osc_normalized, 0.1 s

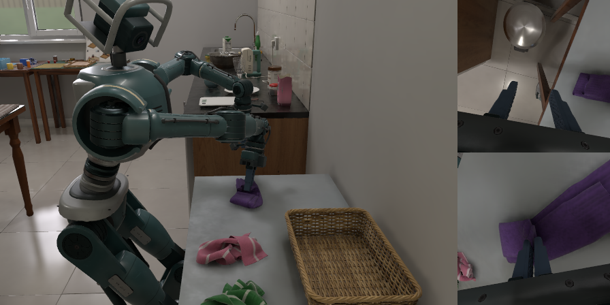R 394 92 794, -18 -35 -92, 39 83 -40, 5. L 387 331 871, 0 0 -100, 6 -100 0, 51. Base. Camera 318 -1151 1395, 1 93 -36, 100 -1 -1

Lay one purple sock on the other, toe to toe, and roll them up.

[0.000, 0.000, 0.000, 0.000, 0.000, 0.000, 1.00, 0.000, 0.000, 0.000, 0.000, 0.000, 0.000, 0.07, 0.000, 0.000, 0.000]
